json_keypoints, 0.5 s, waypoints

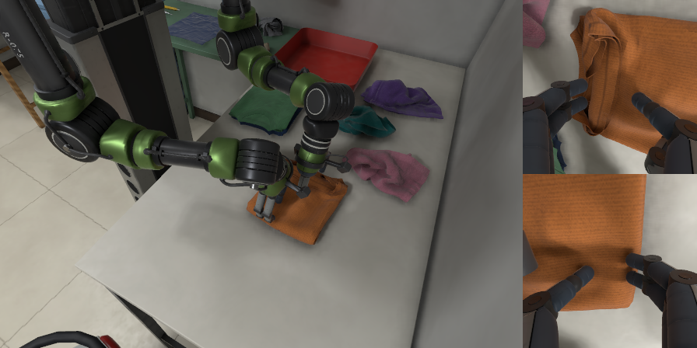R 390 -8 34, 0 0 -100, 12 -99 0, 36, tips 0 -27 145, 12 26 146, -12 26 147. L 423 110 60, -6 31 -95, 11 -94 -31, 50, tips 0 34 145, 12 -33 146, -12 -33 147. Base. Camera 636 -367 659, -41 51 -76, 78 62 0
{"right": {"points": [389.9, -7.5, 153.9, 386.4, 20.2, 33.9, 393.3, -35.2, 33.9], "thumb": [0.0, -27.0, 145.4], "index": [11.5, 26.1, 146.5], "middle": [-11.5, 25.9, 146.7]}, "left": {"points": [430.2, 72.8, 174.3, 427.1, 76.7, 49.5, 419.1, 142.6, 71.2], "thumb": [0.0, 33.9, 145.3], "index": [11.5, -33.1, 146.4], "middle": [-11.5, -33.1, 146.6]}, "base": [0.0, 0.0, 0.000]}

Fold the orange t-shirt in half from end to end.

{"right": {"points": [389.9, -7.2, 145.6, 386.5, 20.6, 25.6, 393.4, -35.0, 25.6], "thumb": [0.0, -27.0, 145.3], "index": [11.5, 26.3, 146.4], "middle": [-11.5, 26.0, 146.7]}, "left": {"points": [430.6, 72.8, 174.1, 427.4, 76.8, 49.3, 419.5, 142.5, 71.0], "thumb": [0.0, 34.0, 145.2], "index": [11.5, -33.2, 146.4], "middle": [-11.5, -33.2, 146.5]}, "base": [0.2, 0.0, 0.000]}
